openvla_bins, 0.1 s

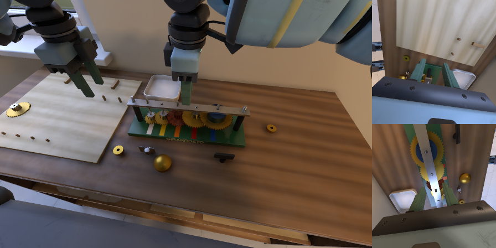R 4 -76 373, 0 61 79, -12 78 -61, 42. L -241 -99 394, 1 61 79, 12 -79 60, 42. Base. Head 9 52. Camera 1195, 0 -61 -79

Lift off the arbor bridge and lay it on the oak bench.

128 130 131 128 128 128 97 128 128 128 128 128 128 97 128 128 128 128 128
